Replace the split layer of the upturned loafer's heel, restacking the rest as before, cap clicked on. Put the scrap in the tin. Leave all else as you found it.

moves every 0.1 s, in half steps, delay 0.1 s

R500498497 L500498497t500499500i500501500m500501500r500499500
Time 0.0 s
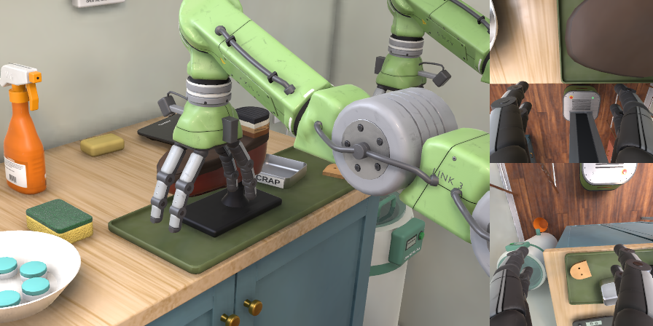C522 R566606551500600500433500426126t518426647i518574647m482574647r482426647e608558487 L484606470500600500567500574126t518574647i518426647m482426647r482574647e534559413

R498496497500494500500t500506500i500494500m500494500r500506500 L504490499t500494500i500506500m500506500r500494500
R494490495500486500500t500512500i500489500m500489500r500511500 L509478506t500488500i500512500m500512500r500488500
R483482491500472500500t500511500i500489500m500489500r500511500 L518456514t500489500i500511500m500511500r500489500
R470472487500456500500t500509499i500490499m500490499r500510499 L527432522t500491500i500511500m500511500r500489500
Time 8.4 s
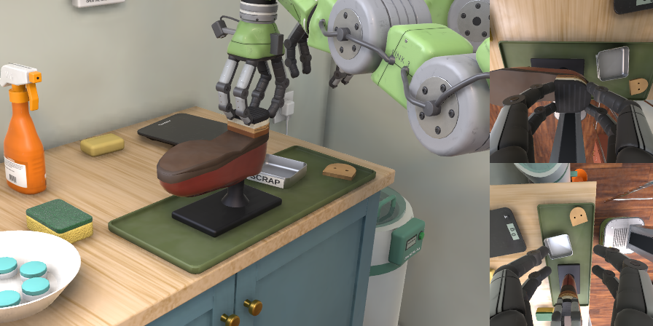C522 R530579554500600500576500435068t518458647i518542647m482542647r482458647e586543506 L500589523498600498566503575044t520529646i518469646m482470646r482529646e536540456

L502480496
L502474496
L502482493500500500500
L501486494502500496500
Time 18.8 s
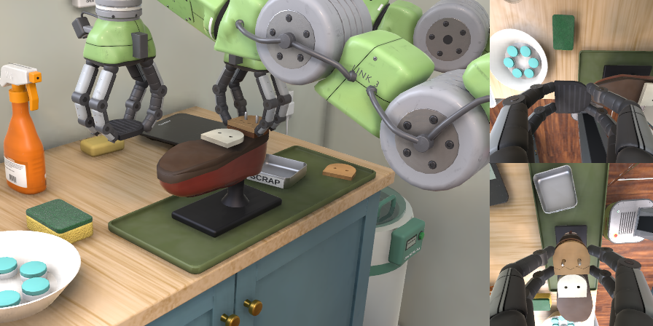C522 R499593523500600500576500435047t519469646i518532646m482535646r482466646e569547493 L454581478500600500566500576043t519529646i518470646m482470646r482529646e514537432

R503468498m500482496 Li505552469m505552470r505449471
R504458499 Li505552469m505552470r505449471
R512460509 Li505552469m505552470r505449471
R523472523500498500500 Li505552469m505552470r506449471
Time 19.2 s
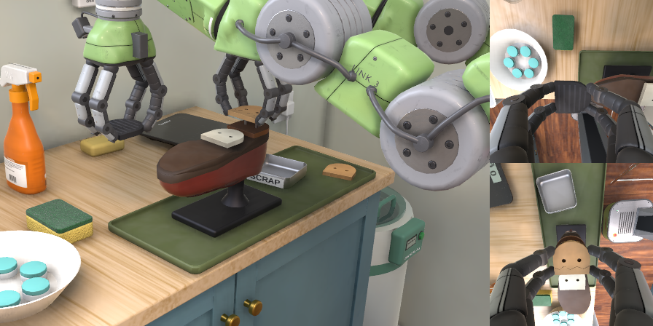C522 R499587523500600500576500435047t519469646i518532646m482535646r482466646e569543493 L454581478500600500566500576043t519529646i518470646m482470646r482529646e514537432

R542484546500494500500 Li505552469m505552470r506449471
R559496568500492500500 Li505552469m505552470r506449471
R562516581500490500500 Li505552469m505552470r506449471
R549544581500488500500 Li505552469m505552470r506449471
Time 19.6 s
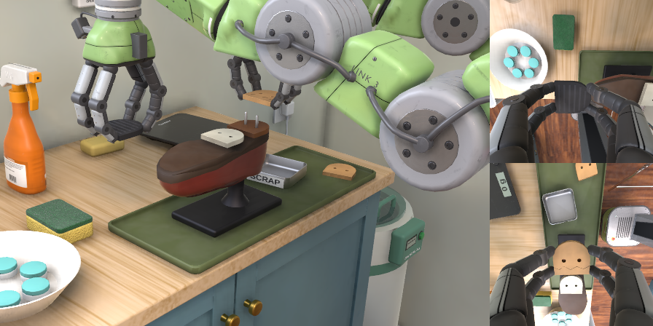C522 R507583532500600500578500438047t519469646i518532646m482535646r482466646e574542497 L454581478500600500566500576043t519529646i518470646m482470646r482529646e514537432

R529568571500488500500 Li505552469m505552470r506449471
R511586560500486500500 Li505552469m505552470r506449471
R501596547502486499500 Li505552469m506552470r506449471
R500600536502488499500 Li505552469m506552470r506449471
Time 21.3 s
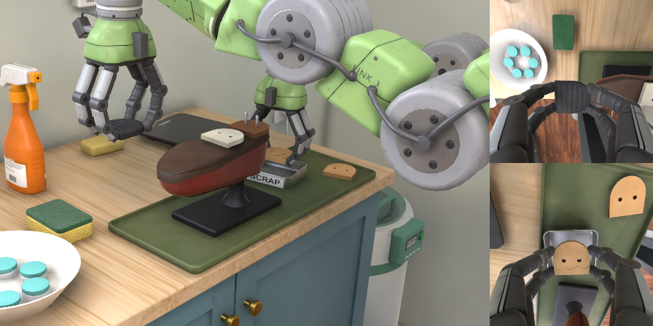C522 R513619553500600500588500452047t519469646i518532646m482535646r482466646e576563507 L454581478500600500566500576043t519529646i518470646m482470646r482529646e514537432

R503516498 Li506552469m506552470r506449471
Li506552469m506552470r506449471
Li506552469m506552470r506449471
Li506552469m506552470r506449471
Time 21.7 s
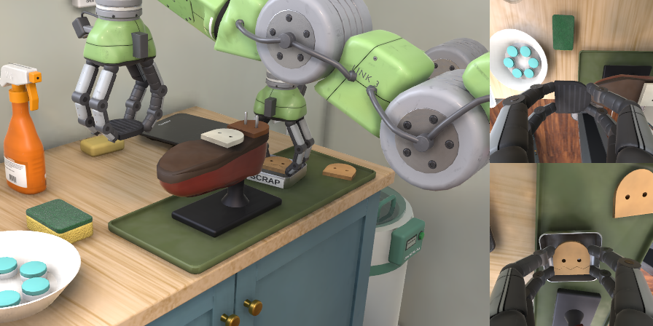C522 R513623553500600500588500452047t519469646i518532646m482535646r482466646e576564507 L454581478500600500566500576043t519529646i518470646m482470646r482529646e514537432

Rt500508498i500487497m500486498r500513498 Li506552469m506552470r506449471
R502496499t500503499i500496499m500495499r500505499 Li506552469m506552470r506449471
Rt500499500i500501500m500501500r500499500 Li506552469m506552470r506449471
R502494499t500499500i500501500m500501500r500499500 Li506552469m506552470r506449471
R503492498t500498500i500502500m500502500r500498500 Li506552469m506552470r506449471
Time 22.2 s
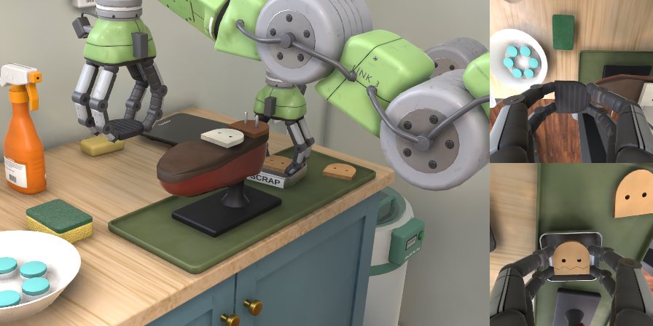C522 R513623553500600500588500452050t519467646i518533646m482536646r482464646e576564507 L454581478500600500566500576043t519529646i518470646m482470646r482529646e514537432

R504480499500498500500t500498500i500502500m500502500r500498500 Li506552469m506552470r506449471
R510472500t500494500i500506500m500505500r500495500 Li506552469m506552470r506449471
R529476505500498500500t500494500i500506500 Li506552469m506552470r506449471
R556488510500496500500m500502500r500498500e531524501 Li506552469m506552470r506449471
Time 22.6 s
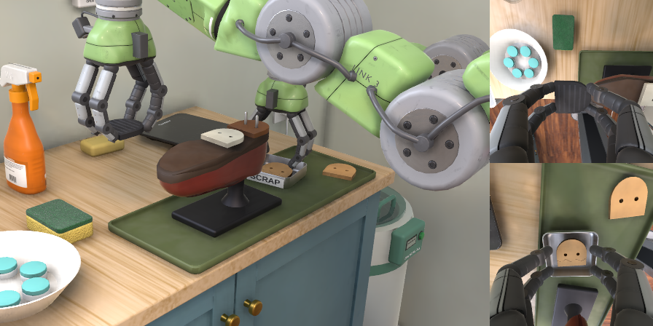C522 R514618553500600500588500453058t519463646i518537646m482540646r482461646e577563507 L454581478500600500566500576043t519529646i518470646m482470646r482529646e514537432

R582496518500492500500r500499500e549536498 Li506552469m506552470r506449471
R599500525500492500500e557538499 Li506552469m506552469r506449471
R604502524500492500500 Li506552469m506552469r506449471
R597504521499492498500 Li506552469m506552470r506449471
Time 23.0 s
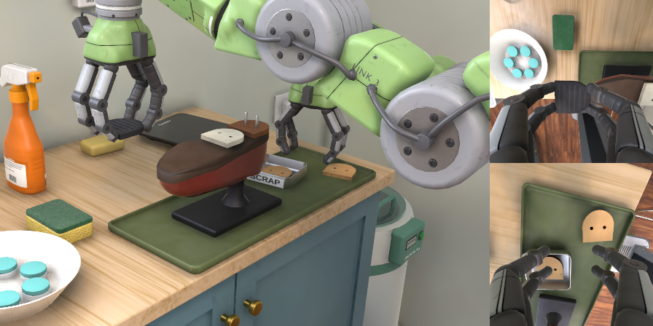C522 R532618558499600500590501457064t519460646i518540646m482541646r482460646e587570506 L454581478500600500566500576043t519529646i518470646m482470646r482529646e514536432

R571502517499494498500 Li506552469m506552470r506449471
R544500512499496498500 Li506552469m506552470r506449471
R521500504 Li506552469m506552469r506449471
Li506552469m506552469r506449471
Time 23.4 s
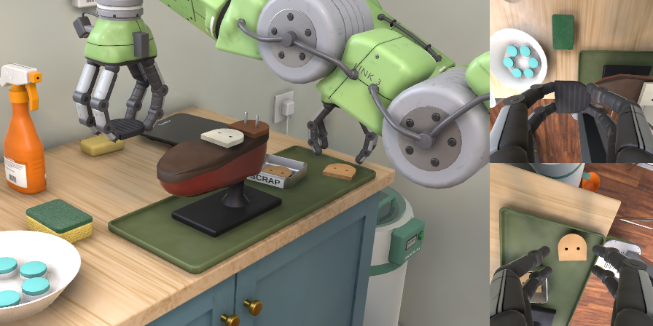C522 R545619561500600500592500461064t519460646i518540646m482541646r482460646e596574505 L454581478500600500566500576043t519529646i518470646m482470646r482529646e514536432

Li506552469m506552470r506449471
Li506552469m506552470r506449471
R503498498 Lt498465485i506552469m506552470r506449471
Li506552469m506552469r506449471
R502504499 Li506552469m506552469r506449471
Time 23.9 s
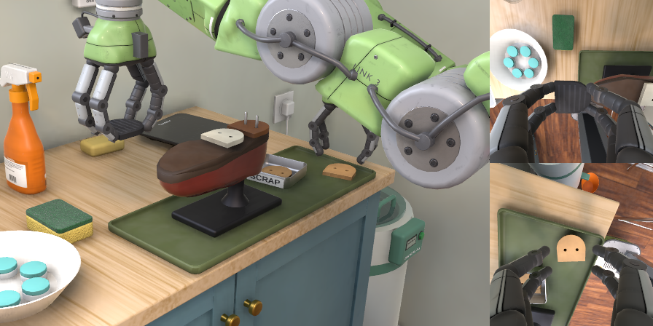C522 R545619561500600500592500461064t519460646i518540646m482541646r482460646e596574505 L454581478500600500566500576043t519529646i518470646m482470646r482529646e514537432

R502516499500498500500 Li506552469m506552470r506449471
R500526497 Li506552469m506552470r506449471
R502530499 Li506552469m506552470r506449471
R502528499 Li506552469m506552469r506449471
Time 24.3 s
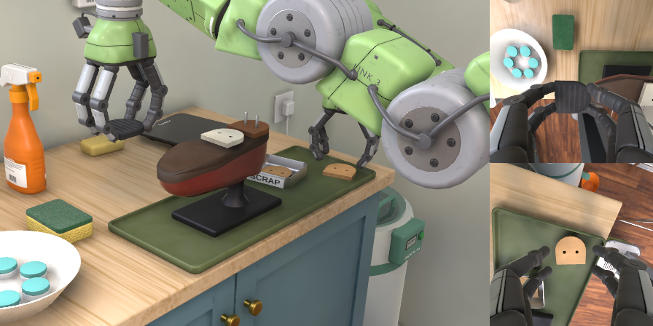C522 R545622561500600500592500462064t519460646i518540646m482541646r482460646e597576505 L454581478500600500566500576043t519529646i518470646m482470646r482529646e514537432

R502526499 Li506552469m506552469r506449471
R502518496 L503498498i506552469m506552470r506449471
R502508496 Li506552469m506552470r506449471
Li506552469m506552470r506449471
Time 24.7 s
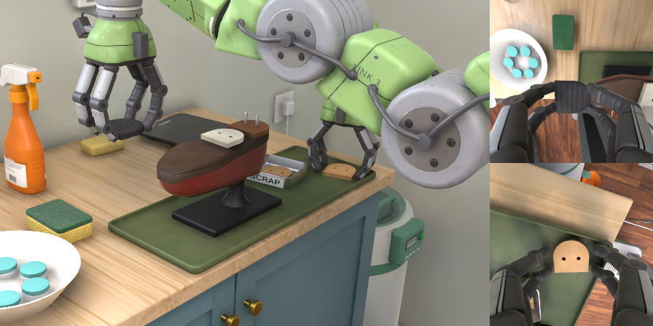C522 R545627561500600500592500462064t519460646i518540646m482540646r482460646e597579505 L454581478500600500566500576043t519529646i518470646m482470646r482529646e514537432

Li506552469m506552469r506449471
Li506552469m506552469r507449471
Rt500505500i500495500m500495500r500505500 Li506552469m506552470r507449471
Li506552469m506552470r507449471
Rt500505500 Li506552469m506552470r507449471
Rt500504500i500495500m500495500r500505500 Li506552469m506552469r507449471
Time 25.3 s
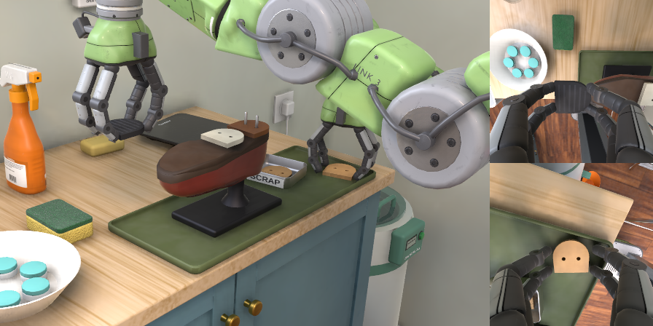C522 R545628561500600500592500462059t519464646i518539646m482536646r482461646e597579505 L454581478500600500566500576043t519529646i518470646m482470646r482529646e514537432

R502502499t500504500i500495500r500505500 Li506552469m506552469r507449471
Rt500501500m500500501 Li506552468m506552469r507449470
Rt500499500i500495500m500501500r500500501 Li506552468m506552469r507449470
Ri500495500r500499500 Li506552469m507552470r507449471
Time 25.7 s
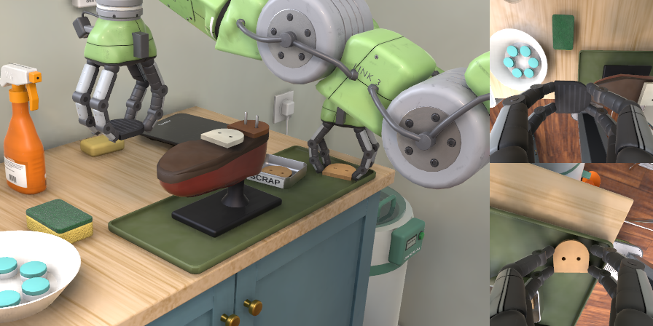C522 R545627561500600500592500462054t519467646i518536646m482535646r482463646e597579505 L454581478500600500566500576043t519529646i518470646m482470646r482529646e514537432

Ri500495500 Li506552469m507552470r507449471
Ri500495500 Li506552469m507552470r507449471
Li507552469m507552470r507449471
Ri500495500 Li507552469m507552470r507449471
Li507552469m507552470r507449471
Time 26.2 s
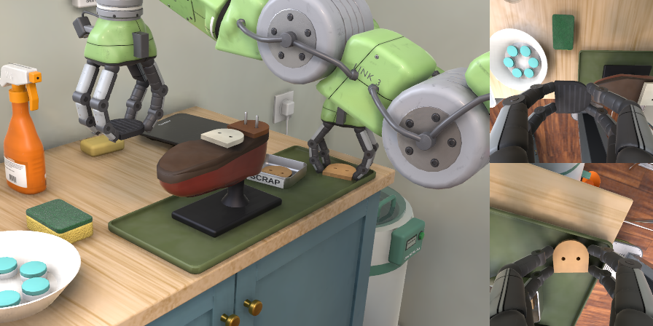C522 R545627561500600500592500462051t519465646i518533647m482536646r482462646e597579505 L454581478500600500566500576043t519529646i518470646m482470646r482529646e514537432

Li507552469m507552470r507449471
Rt500503500m500496500r500504500 Li507552469m507552470r507449471
Rt500506499i500490498m500490499r500510499 Li507552469m507552469r507449471
R500500497t500507499i500489498m500489499r500511499 Li507552469m507552469r507449471
R500496497 Li507552469m507552470r507449471
R503490498 Li507552469m507552470r507449471
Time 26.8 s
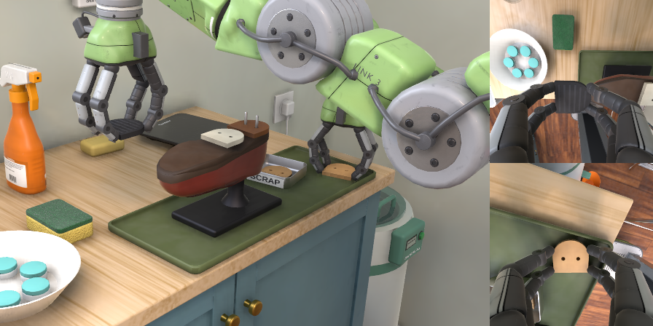C522 R545627561500600500592500462048t519467646i518531646m482533646r482464646e597579505 L454581478500600500566500576043t519529646i518470646m482470646r482529646e514537432

R503484498 Li507552469m507552470r507449471
R500468497 Li507552469m507552469r507449471
R499446496 Li507552469m507552469r507449471
R486430485500504500500 Li507552468m507552469r507449470
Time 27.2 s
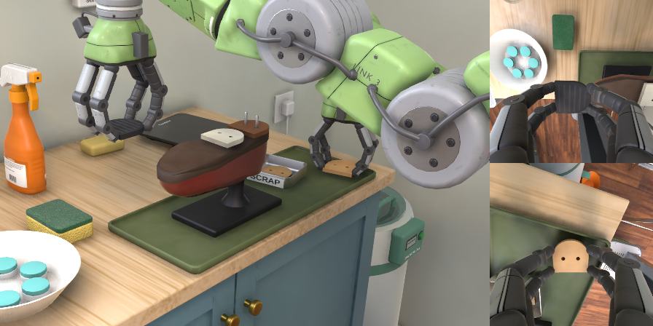C522 R545624561500600500592500462048t519467646i518531646m482533647r482464647e597577505 L454581478500600500566500576043t519529646i518470646m482470646r482529646e514536432

R466424468500510500500 Li507552469m507552470r507449471
R449420456500514500500 Li507552469m507552470r507449471
R443422448500514500500 Li507552469m507552469r507449471
R439422446500514500500 Li507552469m507552469r507449471
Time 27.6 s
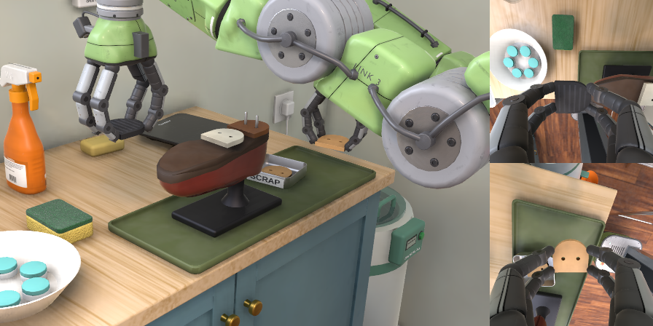C522 R539609556500600500590500456048t519467646i518531646m482533647r482464647e593568504 L454581478500600500566500576043t519529646i518470646m482470646r482529646e514536432

R440424445499516498500 Li507552468m507552469r507449470
R441424447500516500500 Li507552468m507552469r507449470
R439426446498516501500 Li507552469m507552470r507449471
R435438441498514501500 Li507552469m507552470r507449471
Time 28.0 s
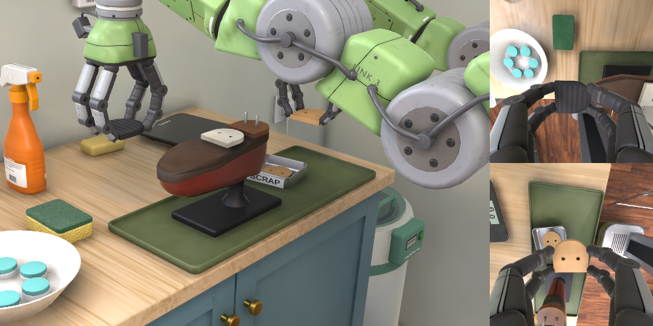C522 R525593544500600501584500446048t519467646i518531646m482533647r482464647e585554501 L454581478500600500566500576043t519529646i518470646m482470646r482529646e514536432

R429456436500512500500 Li507552469m507552469r507449471
R426476433500508500500 Li507552469m507552469r507449471
R426492433498506501500 Li507552468m507552469r507449470
R440502445498506501500 Li507552468m507552469r507449470
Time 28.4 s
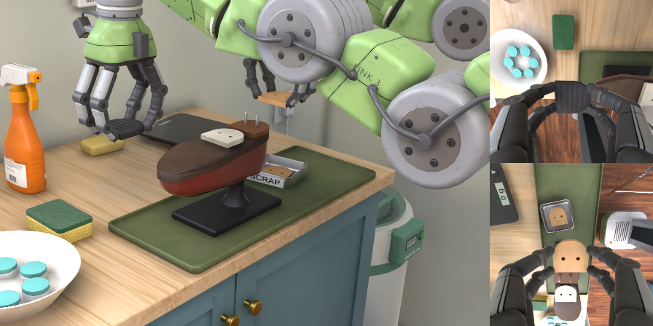C522 R510583532501600500579500439048t519467646i518531646m482533647r482464647e575543497 L454581478500600500566500576043t519529646i518470646m482470646r482529646e514537432

R461502462501504502500 Li507552468m507552469r507449470
R481502479 Li507552469m507552469r507449471
R496500491 Li507552469m507552469r507449471
Li507552468m507552469r507449470
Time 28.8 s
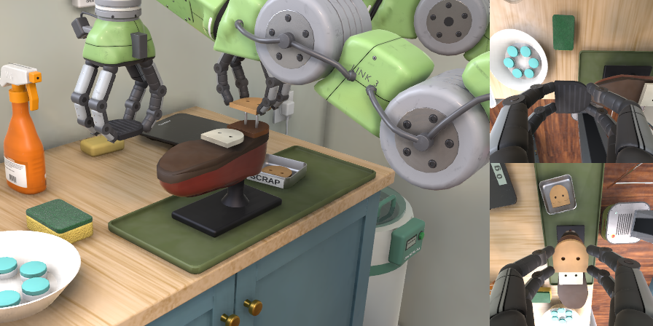C522 R500584523501600500577500436048t519467646i518531646m482533647r482464647e569541493 L454581478500600500566500576043t519529646i518470646m482470646r482529646e514537432

Li507552468m507552469r507449470
Li507552468m507552469r507449470
Li507552469m507552469r507449471
R503500500 Li507552469m507552469r507449471
R503506500500498500500 Li507552468m507552469r507449470
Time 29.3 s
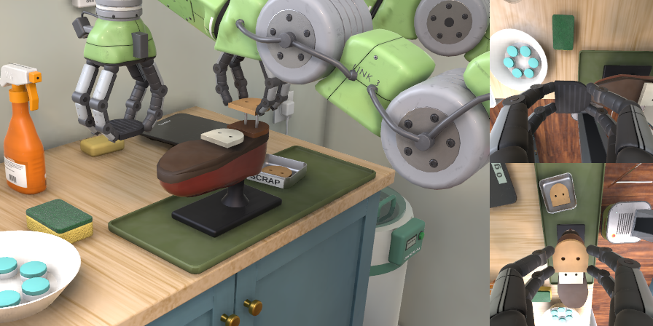C522 R500584523500600500577500437048t519467646i518531646m482533647r482464647e569541493 L454581478500600500566500576043t519529646i518470646m482470646r482529646e514537432

R504510499 Li507552468m507552469r507449470
R504514499500498500500 Li507552468m507552469r507449470
R504512499 Li507552469m507552469r507449471
R504514499 Li507552469m507552469r507449471
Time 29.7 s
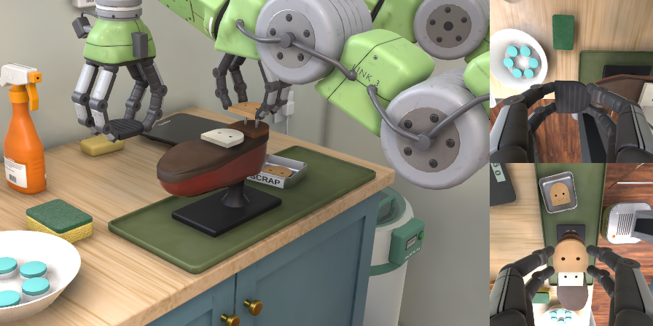C522 R500586523500600500578500438048t519467646i518531646m482533647r482464647e569543493 L454581478500600500566500576043t519529646i518470646m482470646r482529646e514537432

R504516499 Li507552468m507552469r507449470
R503520498 Li507552468m507552469r507449470
R503518498 Li507552468m507552469r507449470
R503510500 Li507552469m507552469r507449471
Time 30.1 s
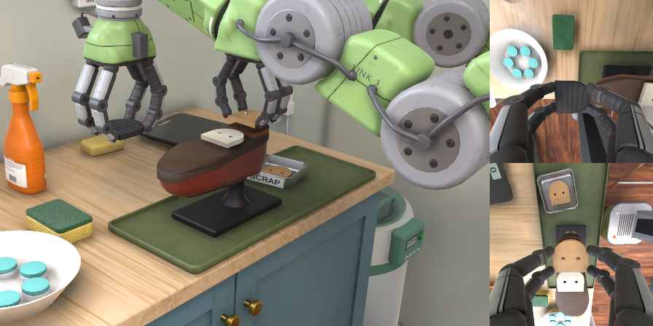C522 R500590523500600500578500438048t519467646i518531646m482533647r482464647e569546493 L454581478500600500566500576043t519529646i518470646m482470646r482529646e514537432

R503502500 Li507552469m507552469r507449471
Li507552468m507552469r507449470
Li507552468m507552469r507449470
Rt500504499i500494499m500493498r500508499 Li507552468m507552469r507449470
R504496499t500501500i500498500m500498500r500503500 Li507552469m507552469r507449471
R504494499t500499500i500501500m500501500r500499500 Li507552469m507552469r507449471
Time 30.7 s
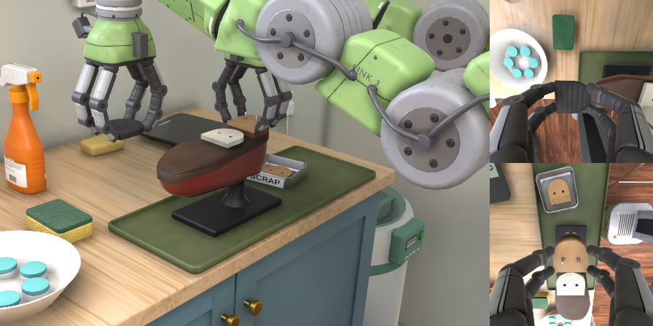C522 R499591523500600500578500438048t519467646i518531646m482533647r482464647e569547493 L454581478500600500566500576043t519529646i518470646m482470646r482529646e514537432

Rt500499500i500501500m500501500r500499500 Li507552468m507552469r507449470
R502494499t500498500i500502500m500502500r500498500 Li507552468m507552469r507449470
R500488497t500497500i500502500m500502500r500498500 Li507552468m507552469r507449470
R497484492t500496500i500506500m500505500r500496500 Li507552469m507552469r507449471
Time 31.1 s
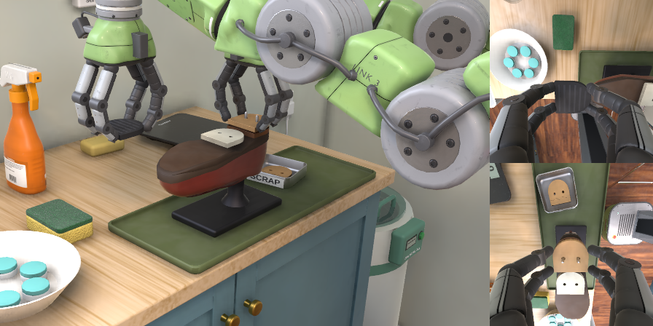C522 R500591523500600500578500438051t519465646i518533647m482535647r482462647e569546493 L454581478500600500566500576043t519529646i518470646m482470646r482529646e514537432

R485490477500502500500i500506500m500504500r500498500 Li507552469m507552469r507449471
R471498459500504500500t500498500r500500499 Li507552468m507552469r507449470
R461500449500506500500r500501500 Li507552468m507552469r507449470
R461502449 Li507552468m507552469r507449470
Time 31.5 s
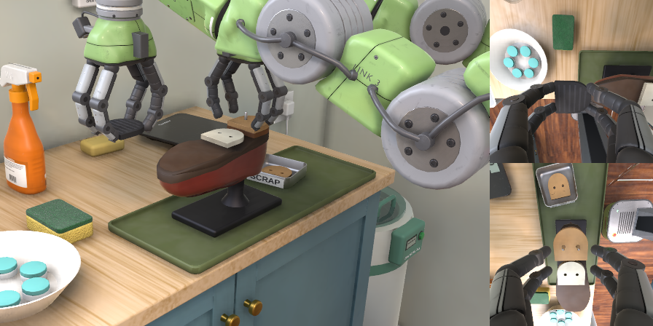C522 R496589519501600500577500437061t519462646i518538647m482539647r482460647e566543491 L454581478500600500566500576043t519529646i518470646m482470646r482529646e514537432

R473510465500504503500t500499500 Li507552469m507552469r507449471
R487520480 Li507552469m507552469r507449471
R498522494 Li507552468m507552469r507449470
R503518498500500500500 Li507552468m507552469r507449470
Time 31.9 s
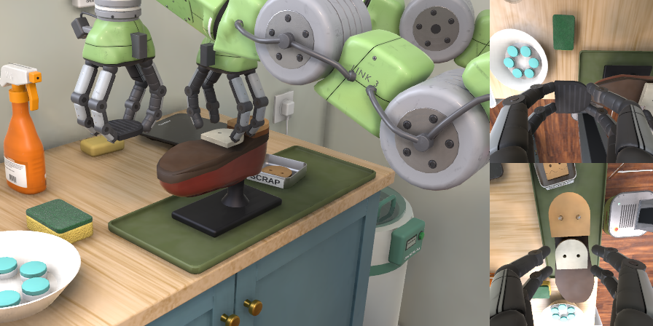C522 R489591511500600500575500434062t519461646i518539647m482539647r482460647e562543488 L454581478500600500566500576043t519529646i518470646m482470646r482529646e514537432

R504510499 Li507552468m507552469r507449470
Li507552469m507552469r507449471
Li507552469m507552469r507449471
Li507552468m507552469r507449470
Rt500503500i500497500m500497500r500503500 Li507552468m507552469r507449470
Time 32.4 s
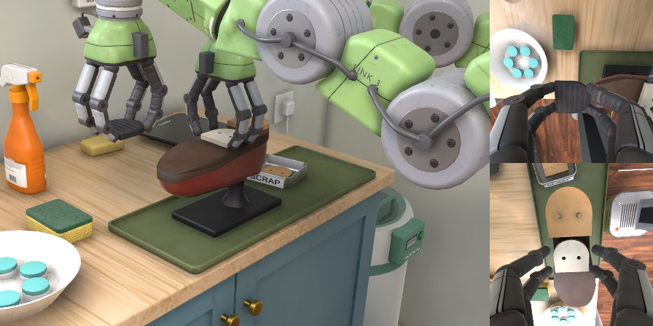C522 R489594510500600500575500434063t519461646i518539647m482539646r482460647e562544488 L454581478500600500566500576043t519529646i518470646m482470646r482529646e514537432

Rt500505500i500495500m500495500r500505500 Li507552468m507552469r507449470
Ri500495500r500505500 Li507552469m507552469r507449471
Rt500505500i500495500r500505500 Li507552469m507552469r507449471
Rt500505500i500495500m500495500r500505500 Li507552468m507552469r507449470
